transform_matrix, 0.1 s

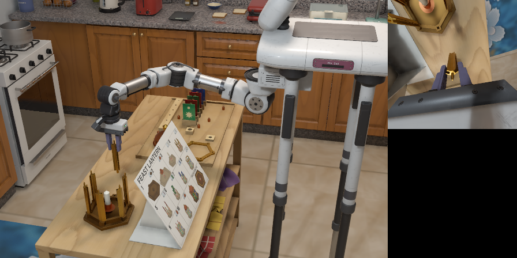R 759 306 190, 0 0 -100, 100 -9 0, 26. Base. Camera 51 1801 1181, 22 -84 -49, -97 -24 -2
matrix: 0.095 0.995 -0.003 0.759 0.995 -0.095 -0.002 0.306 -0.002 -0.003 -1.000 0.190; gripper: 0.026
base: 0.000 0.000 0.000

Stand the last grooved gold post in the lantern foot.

matrix: -0.010 1.000 -0.003 0.746 1.000 0.010 -0.002 0.362 -0.002 -0.003 -1.000 0.187; gripper: 0.000
